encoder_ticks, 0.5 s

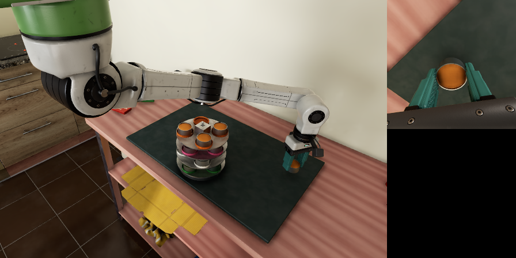R joints -5 70 83 54 -69 -83 -111, 874 -270 71, 1 0 -100, -89 46 -1, 46. Torso joints 521. Base. Camera 165 -450 684, 58 55 -59, 70 -71 2
1988,2839,2994,2666,1262,1100,781,46,521,0,0,2048

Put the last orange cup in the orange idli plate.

1768,2878,3014,2946,1226,1005,697,40,521,0,0,2048
